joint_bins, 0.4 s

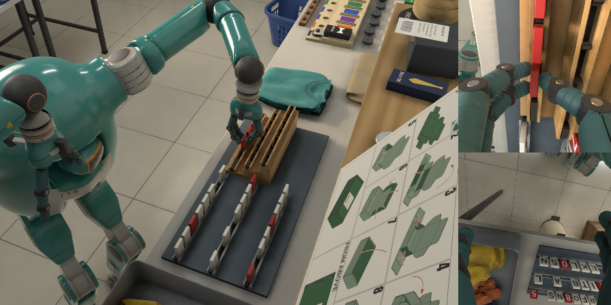R joints 137 67 -60 125 131 -100 -29, 304 -109 250, -1 0 -100, -59 81 1, 126, tips 0 -75 146, 12 74 147, -12 74 147. L joints 129 119 -103 128 -77 85 55, 348 408 69, -3 -1 -100, 93 37 -3, 4, tips 0 11 146, 12 -10 147, -12 -10 147. Torso joints 389. Camera 992 -318 963, -50 51 -70, 72 70 0

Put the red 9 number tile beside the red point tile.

128 128 128 128 128 128 128 255 128 128 128 128 128 128 128 128 128 130 128 133 128 132 134 129 38 128 135 128 128 121 128 128 121 128 128
